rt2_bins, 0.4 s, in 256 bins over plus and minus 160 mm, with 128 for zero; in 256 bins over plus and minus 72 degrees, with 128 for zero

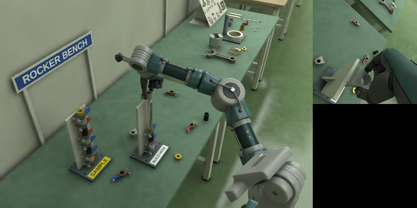R 611 -369 1096, -1 15 -99, 6 -99 -15, 16, tips 15 25 124, 15 68 125, 6 45 62, -10 43 56, -22 41 51. Base. Camera 95 457 1825, 39 -68 -63, -87 -50 0

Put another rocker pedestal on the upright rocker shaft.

0 122 127 125 125 124 127 252 128 128 128 128 128 128 128 128 128 128 128 128 128 128 128 128 128 128
